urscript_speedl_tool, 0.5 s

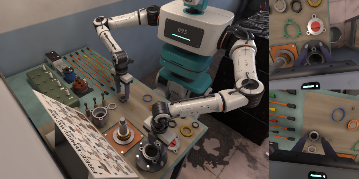R -66 746 760, 1 100 0, 69 0 -72, 65. L 104 741 407, 3 100 2, 70 -1 -72, 57. Base. Camera 1602, 1 68 73, 100 -1 0

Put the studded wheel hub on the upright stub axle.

speedl(in_tool([-0.001, 0.001, 0.000, 0.00, 0.00, 0.00]), a=5) # right
rq_move(126) # right
speedl(in_tool([-0.001, -0.039, -0.220, 0.01, 0.00, 0.01]), a=5) # left
rq_move(167) # left
set_base([0.000, 0.000, 0.000])
